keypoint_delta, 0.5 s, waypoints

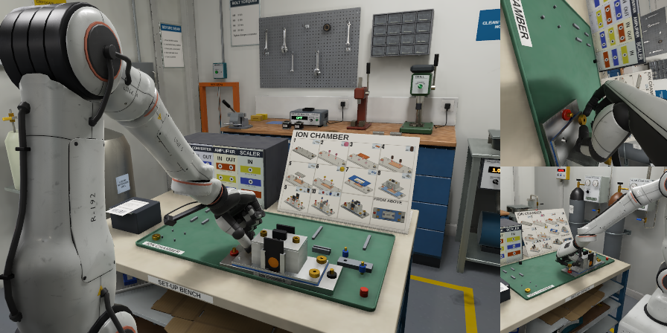R -2 459 845, 55 83 -8, 6 6 100, 10, tips 20 44 154, 25 87 155, 9 64 89, -14 61 79, -32 60 72. Base. Camera 491, -1 27 96, 100 3 0

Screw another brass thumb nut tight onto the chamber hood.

R500499500501502514499501494t505509498i501495499m500498513r500497511l503496509 B500500500
